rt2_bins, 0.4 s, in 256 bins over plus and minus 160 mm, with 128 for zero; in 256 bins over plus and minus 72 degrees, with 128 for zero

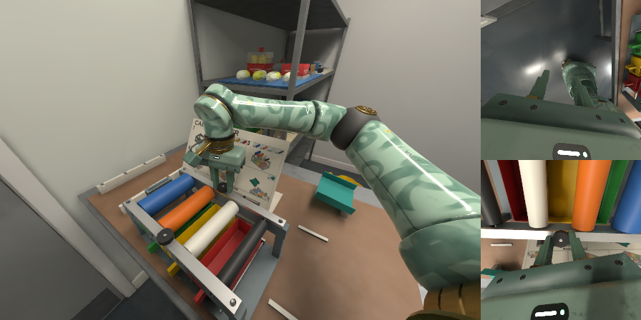R 501 -155 171, 0 0 -100, 75 66 0, 31. L 420 326 260, -1 0 -100, -4 -100 0, 44. Base. Head -28 33. Camera 190 -42 470, 74 -39 -55, -47 -88 0

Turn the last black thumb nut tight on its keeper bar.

0 128 128 128 128 127 77 195 128 128 128 128 128 128 153 128 128 128 128 128
